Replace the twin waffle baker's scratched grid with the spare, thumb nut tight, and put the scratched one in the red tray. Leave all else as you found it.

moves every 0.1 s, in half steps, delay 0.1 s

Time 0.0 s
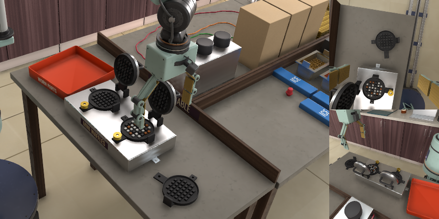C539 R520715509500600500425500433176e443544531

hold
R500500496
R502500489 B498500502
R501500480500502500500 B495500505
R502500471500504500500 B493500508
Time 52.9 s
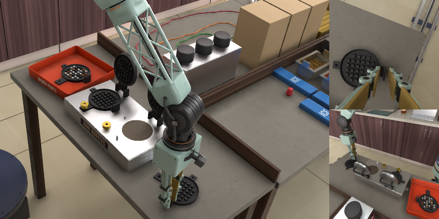C539 R530768474500600500441500419024e458598512

hold
hold
hold
hold
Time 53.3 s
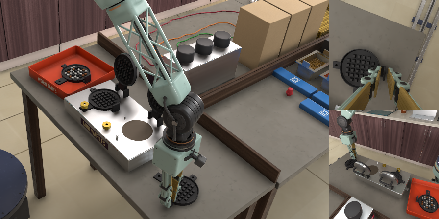C539 R530768474500600500441500419012e458598512

hold
hold
hold
hold
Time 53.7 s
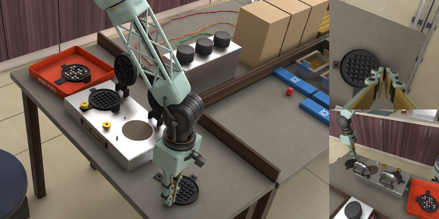C539 R530768474500600500441500419004e458598512

hold
R500482500
R500462500
R500442500
R500434500
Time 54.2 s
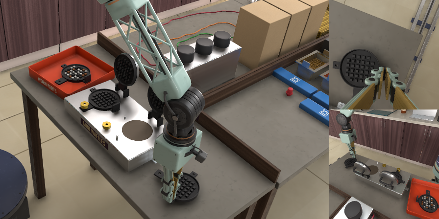C539 R530763474500600499441499419004e457595513

R500426500
R500424500
R500440500
R500460500
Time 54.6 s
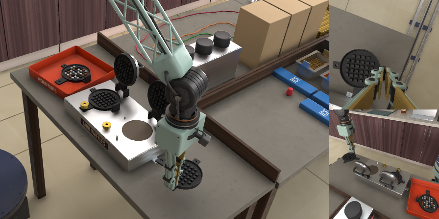C539 R530747474500600499441499419004e452585515

R500482500
hold
hold
hold
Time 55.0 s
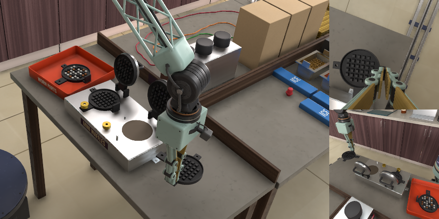C539 R530744474500600500441499419004e450582516

R491498523502482499500
R481498550502464499500
R471498575499448498500
R465498593500434500500
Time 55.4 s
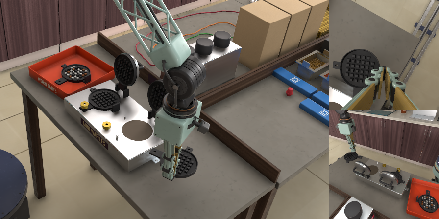C539 R527744481500600500457500410004e450580518

R463498600501428502500
R464498602503428503500
R466498603503428503500
R473498602503428503500
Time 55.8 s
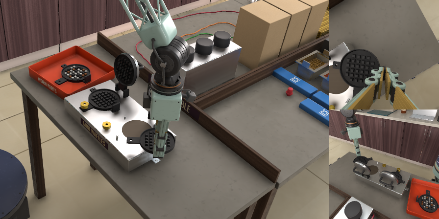C539 R519744503501600498510498401004e448570531

R478498600503430503500
R486500593505436502500
R492510567505450502500
R496516540505468502500
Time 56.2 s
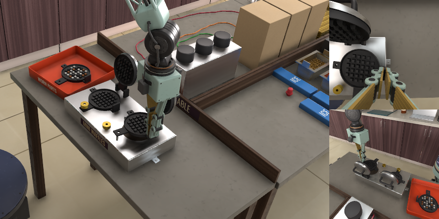C539 R514744524501600498557498418004e447564544

R498512518504484500500
hold
hold
hold
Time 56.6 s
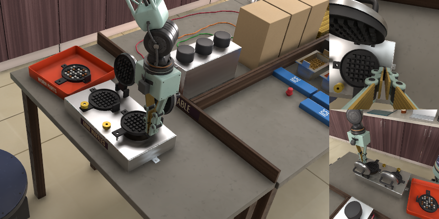C539 R514746528501600500566499425004e448565546

R501504497501502502500
R501510497
R500514500501500502500
R498516501
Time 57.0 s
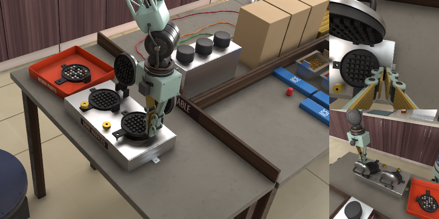C539 R514748527500600500565500424004e449566545

R500518500
R500518500
R500516500
R500514500
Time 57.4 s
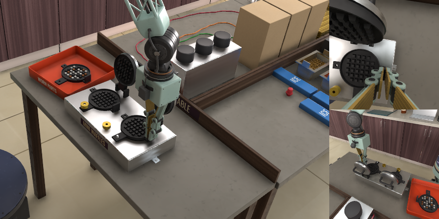C539 R514752527500600500566500425004e451569545

R500510500
hold
hold
R500500500500500500514
hold
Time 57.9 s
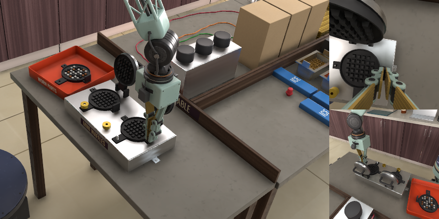C539 R514754527500600500566500425004e452570544

hold
hold
hold
hold
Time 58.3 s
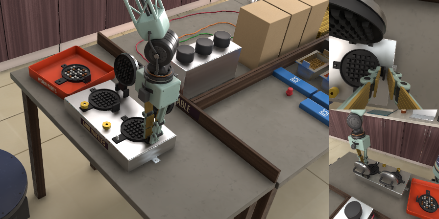C539 R514754527500600500566500425020e452570544

R500492500
R500474500
R498462501
R498458501
R487468505500486500524
